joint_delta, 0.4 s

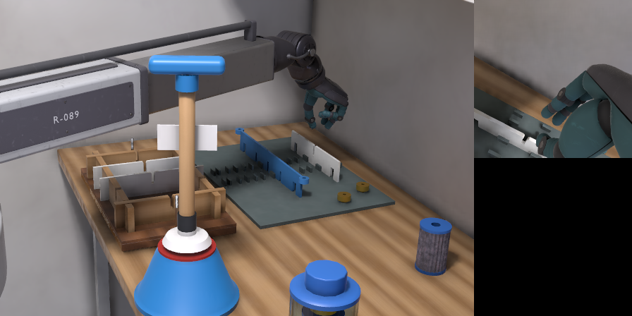R joints -27 90 295 -2 -51 27, 843 432 116, -3 26 -97, 100 10 0, 18, tips 15 31 122, 23 64 123, 6 64 122, -8 31 78, -18 32 70. Torso joints 622. Base. Camera 130 -1075 683, 30 88 -37, 95 -32 2

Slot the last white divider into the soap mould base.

R501470501500531500500t500500500i500500500m500500500r500500499l500500501 B500500500
